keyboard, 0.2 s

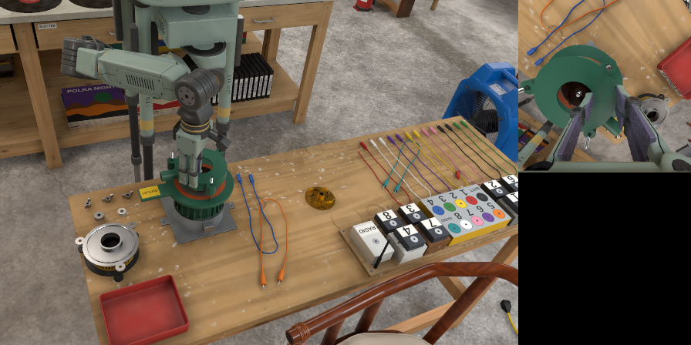R -59 799 818, 0 100 0, -35 0 -94, 34. Base. Camera 998, 9 69 72, 99 -13 0

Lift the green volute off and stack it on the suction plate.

> r38 x6
